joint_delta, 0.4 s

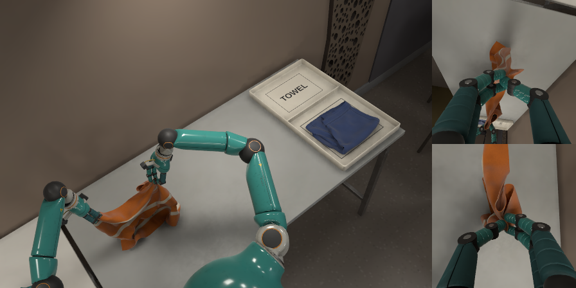R joints 125 58 -68 86 109 -83 58, 567 -55 1052, 14 35 -93, 99 0 14, 0, tips 0 -5 143, 12 8 146, -12 7 146. L joints 119 68 -64 78 -67 97 53, 572 196 1043, 0 -30 -95, 98 17 -6, 0, tips 0 1 141, 12 -5 145, -12 -1 143. Torso joints 384. Base. Camera -372 207 2367, 55 -32 -77, -58 -81 -7

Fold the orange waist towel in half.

R494514504507502497493500t500501500i500496498m500498499 Lt500485490i500516491m500512494 B500500500
